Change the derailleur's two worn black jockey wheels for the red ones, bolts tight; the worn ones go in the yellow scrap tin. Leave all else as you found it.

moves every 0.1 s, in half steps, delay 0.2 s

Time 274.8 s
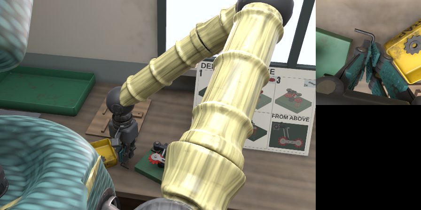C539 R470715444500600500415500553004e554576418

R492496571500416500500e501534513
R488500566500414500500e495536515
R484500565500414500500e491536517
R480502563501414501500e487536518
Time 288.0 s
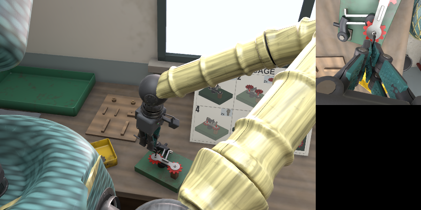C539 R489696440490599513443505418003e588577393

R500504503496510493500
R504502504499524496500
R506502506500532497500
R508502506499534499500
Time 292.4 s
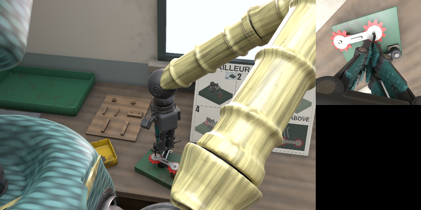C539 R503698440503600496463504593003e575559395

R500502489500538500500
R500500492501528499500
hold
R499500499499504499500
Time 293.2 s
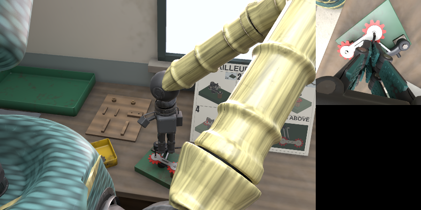C539 R504699437502600496494504600003e573555394

R498498507500478500500
R498496507500478500500
R498490504500482500500e509504495
R499484501500488500500e510500490
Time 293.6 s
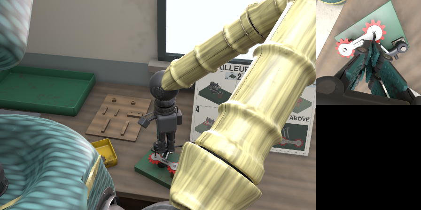C539 R503698438503600496484505599003e573556394

R500482497499474501500e513502488
R502484496497452503500e519508488
R503490494497438503500e524516491
R504492493496430501500e526520492
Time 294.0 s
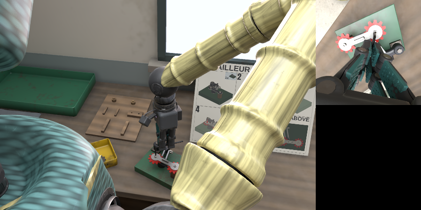C539 R503695438503600496468505595003e576557392

R506494492496426504500e526522489
R506496492496426504500e523520489
R506496492496426504500e520520492
R506498492496426504500e523522492
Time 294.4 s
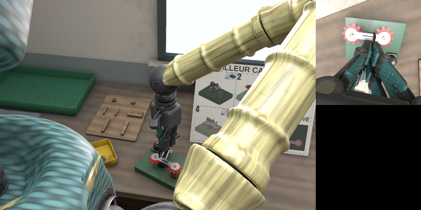C539 R505694437503600494425506566003e581561390

R504498493494426506500e521520493
R503498492494426506500e517518495
R506498492494426506500e516518493
R506500492496426504500e516518493
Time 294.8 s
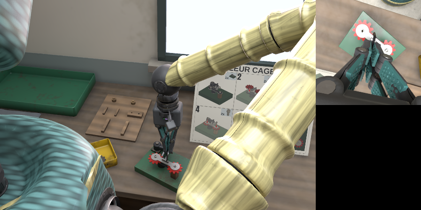C539 R506693435503600493401504515003e586565388

R504500493494426506500e517520495
R504500493494426506500e517520495
R504500493496426507500e516518493
R503500492496426507500e517516492
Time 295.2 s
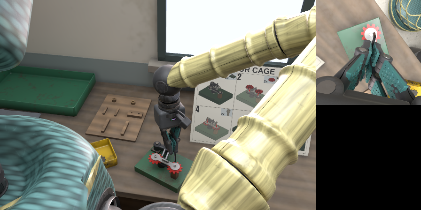C539 R507693434504600491406501465003e590569387

R505500490494426508500e513516493
R506500492494426508500e513516493
R504500493494426508500e513516493
R503500492494426508500e511516495
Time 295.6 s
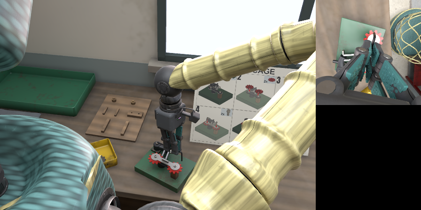C539 R508693432504599489446493416003e594573385

R504500493494426508500e511516495
R504498493494426508500e511516495
R504500493494426508500e511516495
R506500492495426510500e510514493
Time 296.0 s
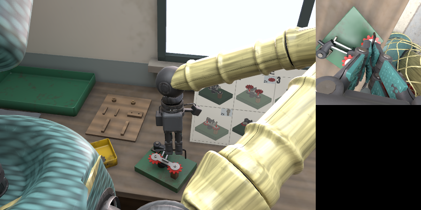C539 R510693430505599488500487401003e596576384

R504500493494426511500e514516492
R504500493494426511500e513518493
R506502492494426508500e507512496
R505502490495426510500e510514493
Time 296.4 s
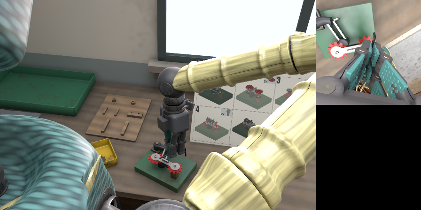C539 R511693429505599486549486414003e599580382

R503500492494426511500e512514492
R506500492493426513500e510514493
R506500492493428513500e510514493
R506500492494428511500e510514493
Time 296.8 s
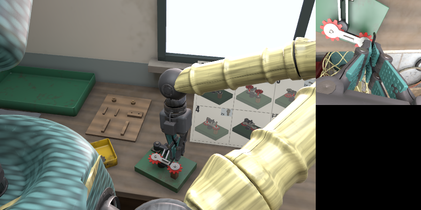C539 R512693427506599485592489461003e601583381

R506502489494426511500e507512493
R507502487493428513500e510512490
R507500490494438511500e510512490
R506500492497450508500e509512492
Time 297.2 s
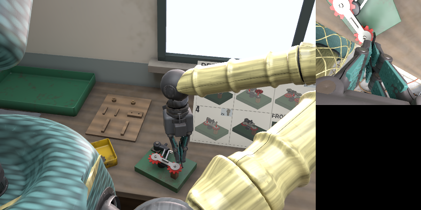C539 R514694425506598483598497517003e604586379

R503500494497468506500
R500500497
hold
hold
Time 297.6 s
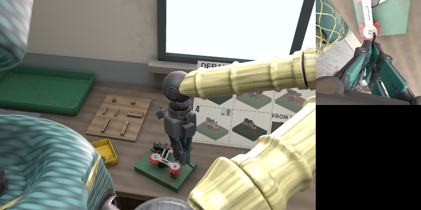C539 R515694423506598482585505553003e606588377

hold
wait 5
R497500497499500499500
R494500494497498497500
R493502493497498497500
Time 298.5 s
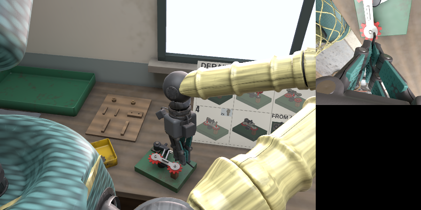C539 R515694423506598482585505553003e606588377

R493506493
R496506493
R499504496
R500504497
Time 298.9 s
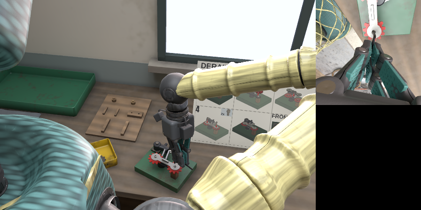C539 R514695421508598480584504554003e604588379

R501504499
R500504500
R500504500
hold
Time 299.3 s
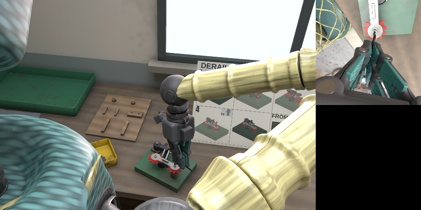C539 R514696420508598480584504554003e605588379

R500502497
R500504497
R500500500
hold
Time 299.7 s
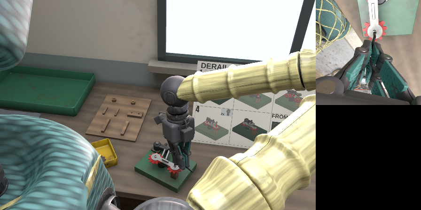C539 R514696420507598481584504554003e605589379

hold
hold
R499500499
hold
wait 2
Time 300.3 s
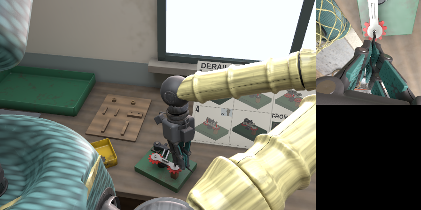C539 R514696420508598480584504554003e605588379

R499502501
hold
R499504501
R497504500504500502500
R500502497507500504500
R502502496508500506500
R502504496510500507500
